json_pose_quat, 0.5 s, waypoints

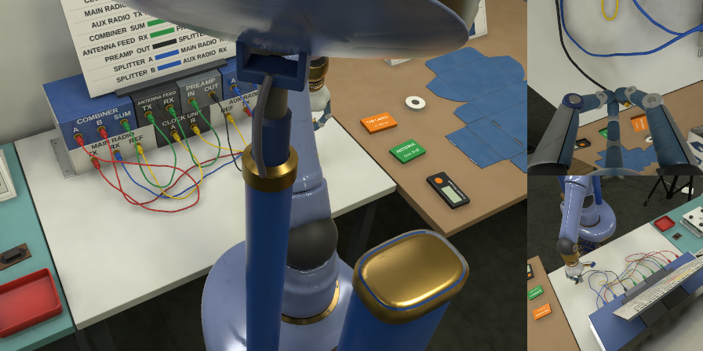R 445 -270 110, 7 -12 -99, 59 -80 14, 5, tips 0 -10 144, 10 2 145, -10 2 145. Base. Camera -390 350 1024, 59 -34 -73, -49 -87 2
{"arm": {"position": [0.445, -0.270, 0.110], "rotation": [0.069, 0.948, 0.310, 0.017], "gripper": 0.005, "thumb": [0.000, -0.010, 0.144], "index": [0.010, 0.002, 0.145], "middle": [-0.010, 0.002, 0.145]}, "base": [0.000, 0.000, 0.000]}

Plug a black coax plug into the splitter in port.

{"arm": {"position": [0.549, -0.262, 0.144], "rotation": [0.043, 0.821, 0.569, 0.027], "gripper": 0.000, "thumb": [0.000, -0.005, 0.141], "index": [-0.004, -0.002, 0.137], "middle": [0.004, -0.003, 0.137]}}
